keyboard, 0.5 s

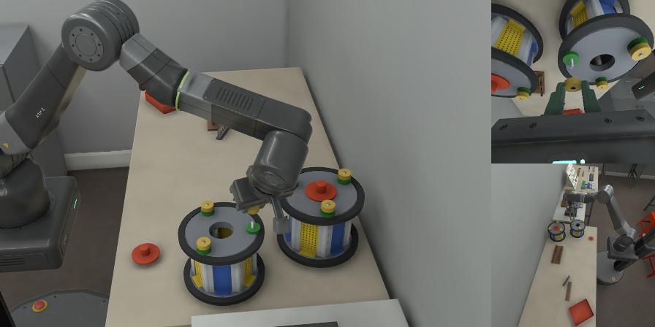R 0 695 810, -20 84 51, -93 0 -37, 25. Base. Camera 903, -1 59 81, 100 2 0

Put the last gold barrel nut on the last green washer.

> f26 x25
